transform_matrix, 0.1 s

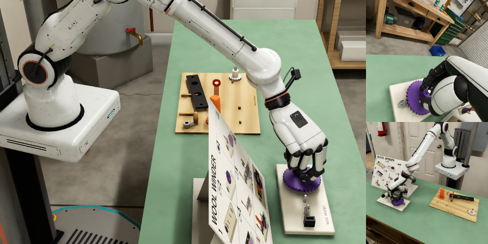R 790 10 62, 2 1 -100, 87 -50 1, 11, tips 22 49 176, 34 82 178, 8 82 177, -14 61 80, -31 59 73. Base. Camera 879 -1083 981, -29 76 -58, 94 34 -2
matrix: 0.498 0.867 0.016 0.790 0.867 -0.498 0.005 0.010 0.013 0.011 -1.000 0.062; gripper: 0.011; thumb: 0.022 0.049 0.176; index: 0.034 0.082 0.178; middle: 0.008 0.082 0.177; ring: -0.014 0.061 0.080; little: -0.031 0.059 0.073
base: 0.000 0.000 0.000

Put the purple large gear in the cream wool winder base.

matrix: 0.498 0.867 0.016 0.791 0.867 -0.499 0.005 0.010 0.012 0.011 -1.000 0.056; gripper: 0.000; thumb: 0.023 0.059 0.173; index: 0.033 0.076 0.176; middle: 0.008 0.077 0.176; ring: -0.014 0.062 0.079; little: -0.030 0.059 0.073
